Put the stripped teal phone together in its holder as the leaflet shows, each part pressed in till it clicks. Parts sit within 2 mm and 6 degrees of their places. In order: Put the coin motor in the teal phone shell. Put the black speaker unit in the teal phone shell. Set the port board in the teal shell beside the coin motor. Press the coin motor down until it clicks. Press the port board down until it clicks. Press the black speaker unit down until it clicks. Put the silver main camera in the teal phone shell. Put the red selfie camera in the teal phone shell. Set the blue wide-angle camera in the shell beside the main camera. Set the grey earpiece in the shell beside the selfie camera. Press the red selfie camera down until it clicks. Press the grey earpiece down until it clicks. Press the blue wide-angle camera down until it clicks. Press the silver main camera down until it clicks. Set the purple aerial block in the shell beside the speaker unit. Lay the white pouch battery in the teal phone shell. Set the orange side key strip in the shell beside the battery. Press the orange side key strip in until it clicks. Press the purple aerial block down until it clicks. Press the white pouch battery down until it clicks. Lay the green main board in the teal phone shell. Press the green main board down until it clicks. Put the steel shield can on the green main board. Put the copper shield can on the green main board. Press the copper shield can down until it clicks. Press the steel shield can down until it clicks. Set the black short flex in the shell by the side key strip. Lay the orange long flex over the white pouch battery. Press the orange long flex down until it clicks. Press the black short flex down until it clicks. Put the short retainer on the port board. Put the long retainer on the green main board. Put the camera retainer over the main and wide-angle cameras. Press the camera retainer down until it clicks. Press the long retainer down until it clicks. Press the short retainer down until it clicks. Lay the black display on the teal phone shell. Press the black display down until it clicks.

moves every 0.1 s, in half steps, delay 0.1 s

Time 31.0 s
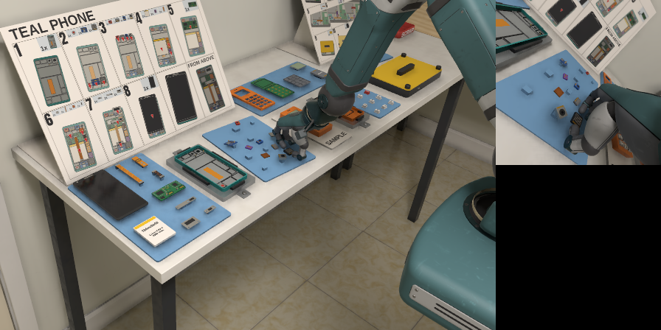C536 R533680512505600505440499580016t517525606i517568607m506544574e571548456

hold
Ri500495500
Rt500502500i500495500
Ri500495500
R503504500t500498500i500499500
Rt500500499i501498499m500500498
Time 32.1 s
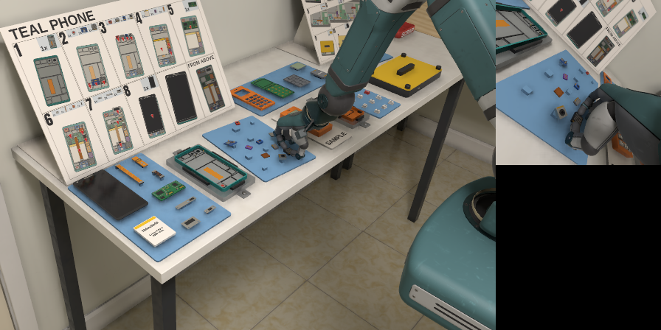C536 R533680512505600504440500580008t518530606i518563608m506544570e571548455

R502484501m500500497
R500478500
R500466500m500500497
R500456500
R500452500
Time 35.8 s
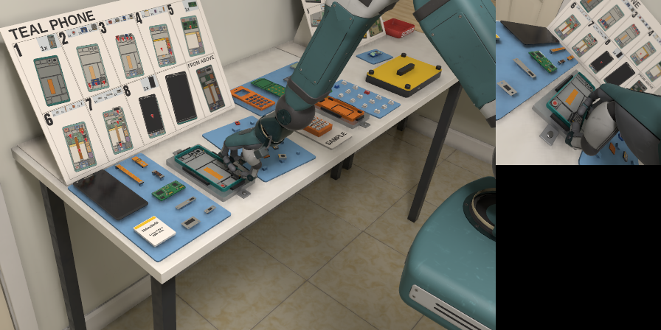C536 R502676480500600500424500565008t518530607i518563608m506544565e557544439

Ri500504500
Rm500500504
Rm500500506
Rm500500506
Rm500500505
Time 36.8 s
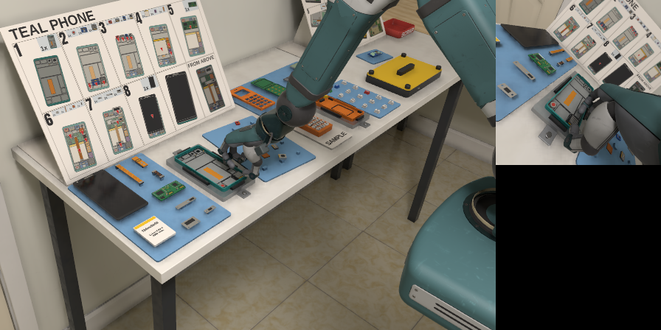C536 R503673480500600500424500565014t518526607i518567608m506544574e559542438

R515458497
R511470499
hold
hold
R500502500
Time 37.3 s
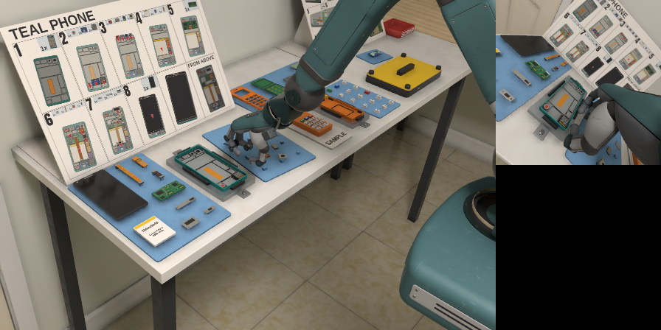C536 R506664480499600500425500566014t518526607i518567608m506544574e564536434

Ri499501500
Rt513507503i499508503m500500505
Rt534523500i500533509m498511532
Rt546541490i504558501m497553551
Rt536554475i508560489m498597529
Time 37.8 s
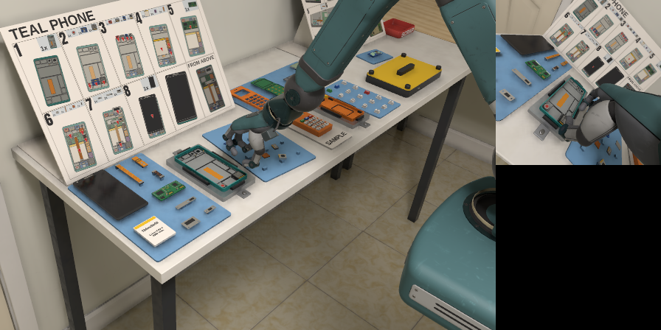C536 R505665480500600500424500566014t541538610i516587616m505546595e564536434

Rt510556466i508543481m500598495
Rt491542472i507519486
Rt488523484i503504496m501513491
Rt492506498i502496504m500493506
Rt495494509i502486512m500445521
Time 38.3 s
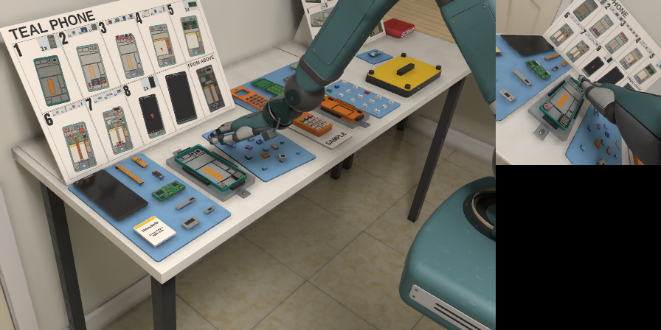C536 R505665480500600500425500566026t559603573i526640600m504647608e564536434

Rt490485517i503481515m501403495
Rt481479517i502479514m501406454
Rt481483511m499447439
Rt486490505
Rt493495501i500493504
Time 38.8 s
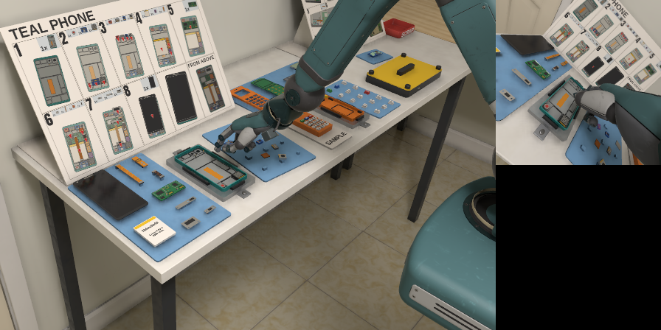C536 R505665480500600500424500566000t537582593i529616618m505540572e564536434

Rt498497501m500500495
R500500503m500500498
R507504516502504501500
R519508534503508505500t499499500
R531514557508514509500
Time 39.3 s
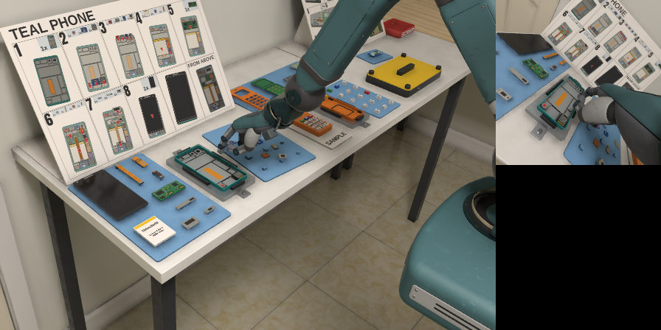C536 R506665482499600500426499567000t534579594i529610622m505540564e564537435

R539518576511516512500
R542520584512518510500
R541520580511516509500
R531522559509512508500
R522524536506508505500
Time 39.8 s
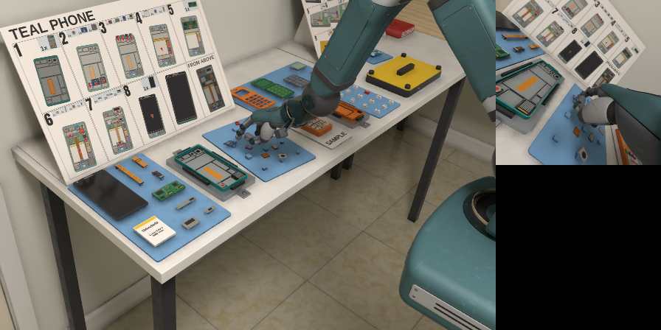C536 R515670500491599510436487576000t533578594i529610622m505540564e566542445

R512516517
R506506508
hold
hold
R492506494500498500500
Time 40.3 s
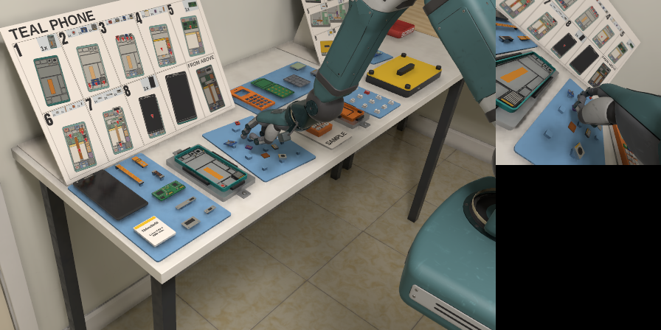C536 R517673503490599512439485577000t533578594i529610622m505540564e566545448

R487512487500496500500
R486514486500496500500
R489514488500496500500
R492512494
R497512497
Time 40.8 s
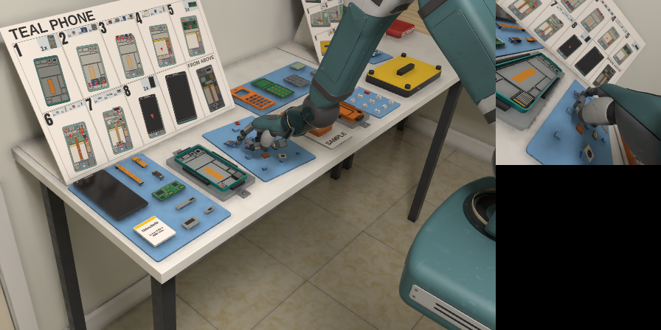C536 R515676501490599512436485576000t533578594i529610622m505540564e564547449

R498510499
R501508498
hold
R500500500
R496500505
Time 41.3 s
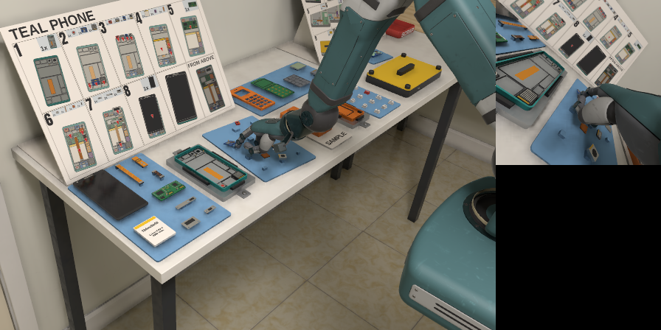C536 R514677501490599512436484575000t533578594i529610622m505540564e563548450

R491500511
R490500512
R489498514
R490500512
R491500514
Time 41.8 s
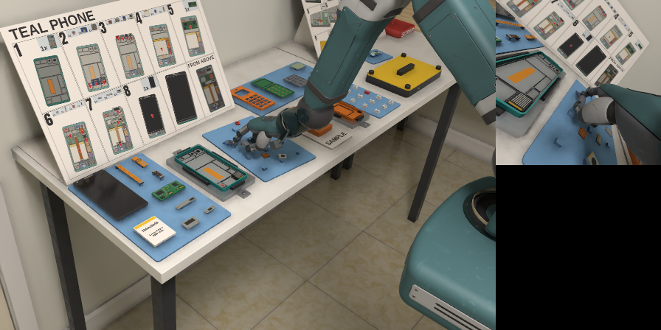C536 R512677503490599512436485575000t533578594i529610622m505540564e562549450

R491500514
R491500511
R494500508
hold
R500496500
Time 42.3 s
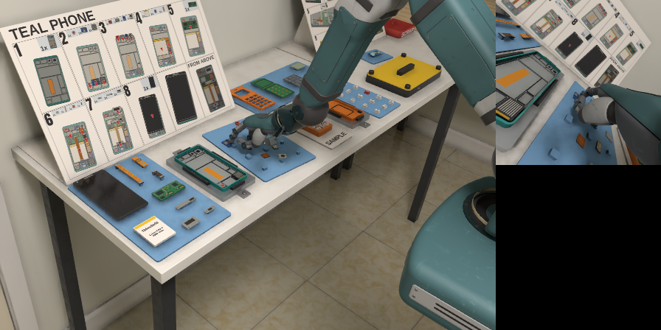C536 R510677506490599512436485576000t533578594i529610622m505540564e561551451

R500490500
R502484501
R505478504
R511474509500502500500
R513474513500504500500
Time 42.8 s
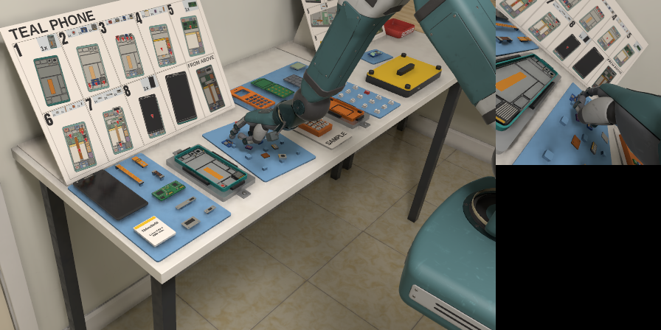C536 R511674506490599512436484576000t533578594i529610622m505540564e563548450

R510484510
hold
R502500501
hold
R500500500
R491502505
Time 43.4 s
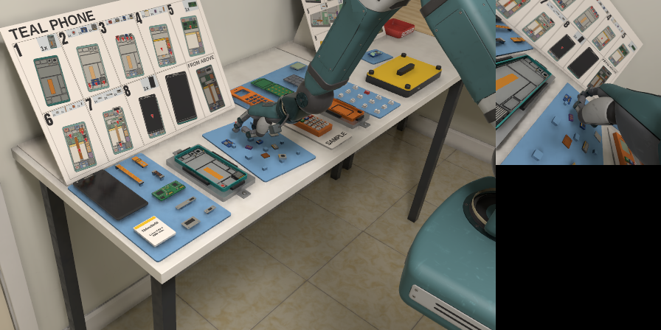C536 R512671508490599512438485577000t533578594i529610622m505540564e565546449

R482504506500498500500
R485504506
hold
hold
hold
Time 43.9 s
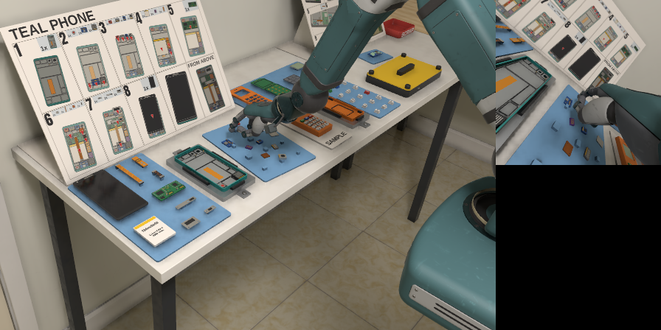C536 R510672509490599512437485576000t533578594i529610622m505540564e564547450

R489508488500498500500
R478516479500494500500
R477524478500494500500
R483526483502496501500
R490524490
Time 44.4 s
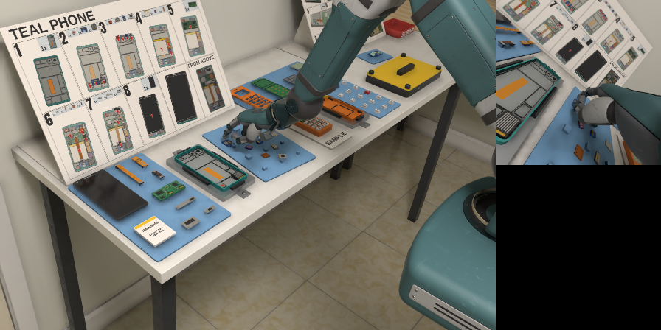C536 R506675506490599512435485574000t533578594i529610622m505540564e561549449

R495520493500498500500
R497514497
R500510500
hold
hold
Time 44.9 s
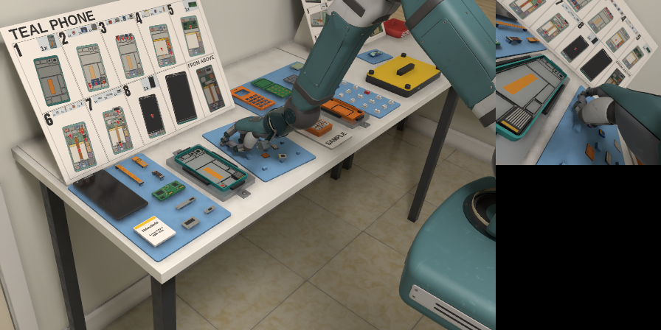C536 R505679505490599512434484573000t533578594i529610622m505540564e559553451

R503500503
R508500506500502500500
R511500509i500500499
R510500510500502500500
R508500509500502500500
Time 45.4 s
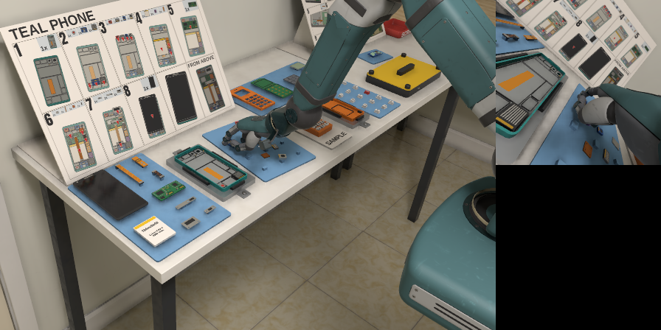C536 R507679506490599512435484574000t533578594i529610621m505540564e559553451

R509500508500502500500
R506500505500502500500i500500501
hold
R502496501
R502490501
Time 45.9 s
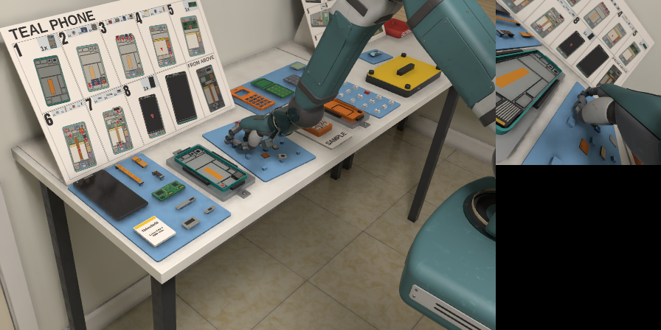C536 R508679507490599512436484575000t533578594i529610621m505540564e560553452

R505480504500502500500
R511472509
R520468519500506500500
R527470524500508500500
R519480518
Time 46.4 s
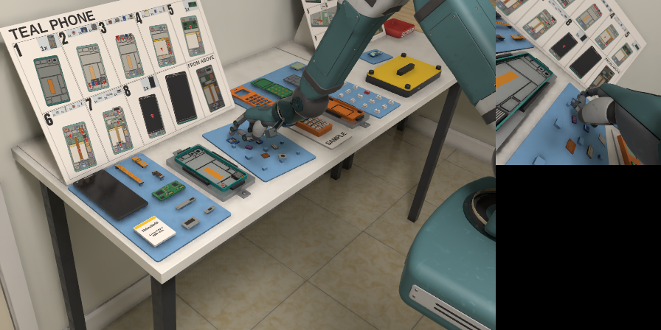C536 R511673510490599513438484577000t533578594i529610622m505540564e563549451

hold
hold
hold
R502492501
R502484501
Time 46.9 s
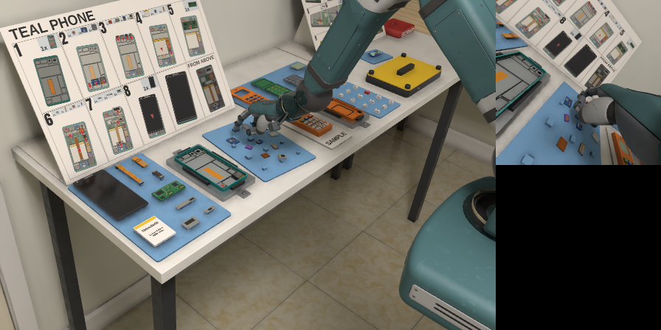C536 R513671511490599513439484578000t533578594i529610622m505540564e565547451

R500476500
R500476500
R500484500
hold
hold
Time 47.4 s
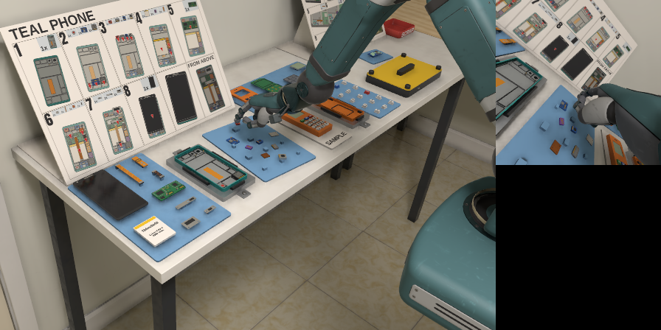C536 R513667512490599513439484578000t533578594i529610622m505540564e567544448

hold
Rt500498503i499500500
Rt499485516i496499501m500500502
Rt494456531i491498502m501501505
Rt489429528i491496502m501501506
Rt486428514i492496502m501502507
Rt487449500i494497501
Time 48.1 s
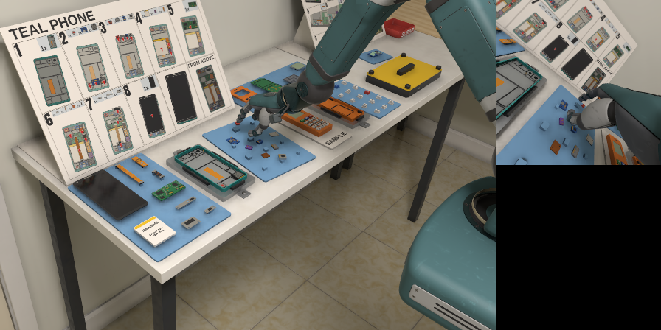C536 R513667512490599513439484578019t528540624i521608623m506541568e567544448

Rt492473495m500502504
Rt496489497
hold
R500492500
R500478500
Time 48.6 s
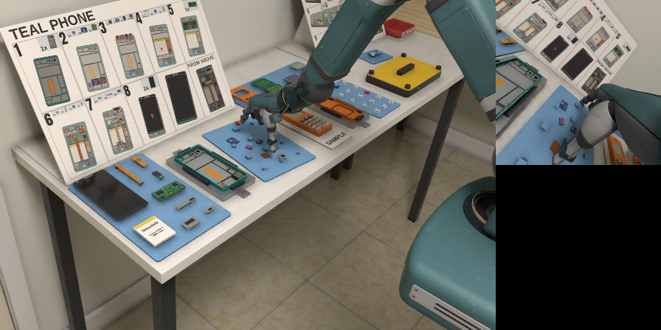C536 R513667512490599513439484578071t515488623i515605624m506543574e567544448

R501474498
R501484498
hold
hold
B500500501
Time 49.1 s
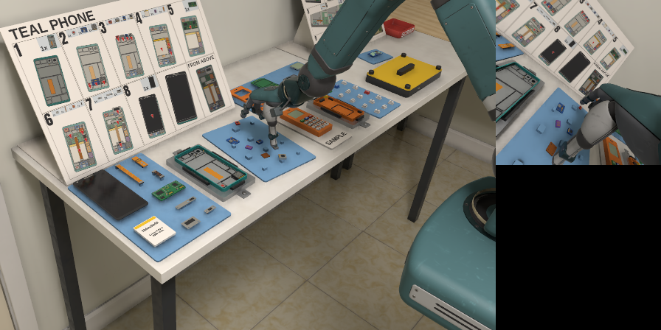C536 R513663511490599513439484578072t515488623i515605624m506543574e568542447

B500500511
B500500529
R497500497 B500500547
B500500557
B500500556
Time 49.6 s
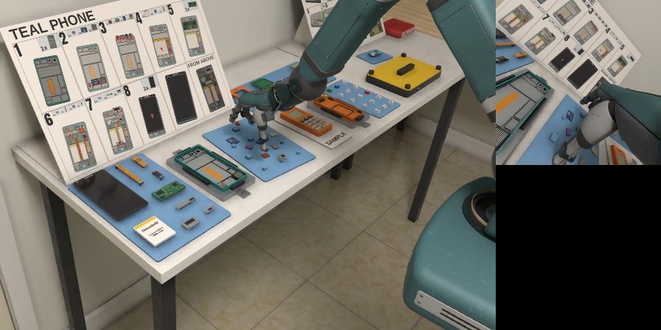C536 R504663504489599512434484573072t515488623i515605624m506543574e564542443

B500500546
B500500527
B501500512
R500500503 B504500509
B509500518
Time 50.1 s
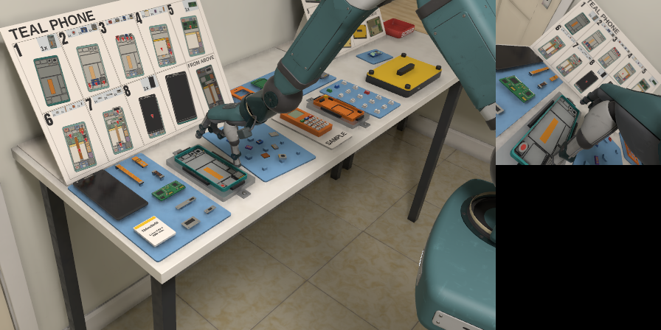C536 R490663488488599510424484564072t515488623i515605624m506543574e557542436

R498500499 B514500530
B519501541
B524501550
R498500499 B528501559
B531502566
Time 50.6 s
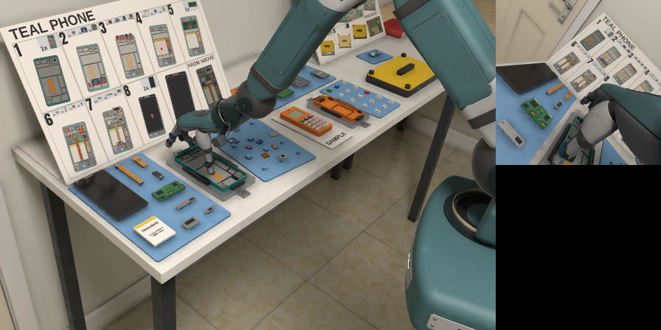C536 R473663476487599509418484555072t515488623i515605624m506543574e546542432

B534502573
R500500497500500500500 B536503578
B538503581
B540503584
B540503583
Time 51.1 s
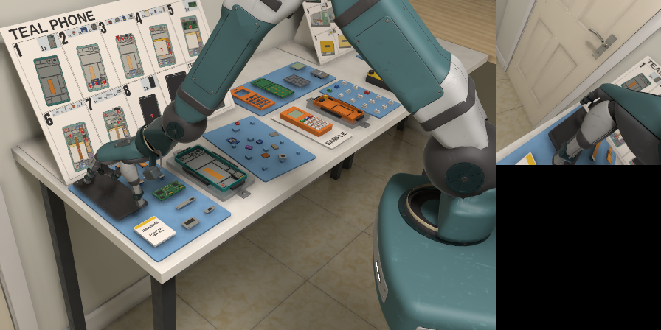C536 R438663442485599505406484531071t515488623i515605624m506543574e521542418

B540503585
B539503584
B538503581
B536503576
B533503569
